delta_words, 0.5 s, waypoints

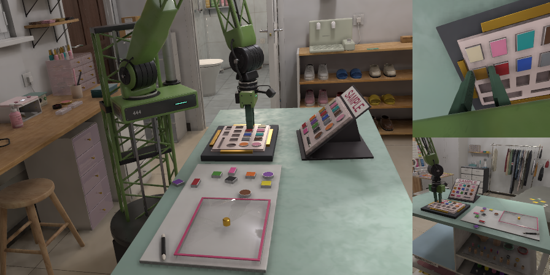R 112 467 1338, 0 100 0, -22 0 -97, 29. Base. Camera 495, -3 34 94, 100 10 0

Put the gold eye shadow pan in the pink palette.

R left 1 up 13 near 10 tipaway 0 open 1 B500500500
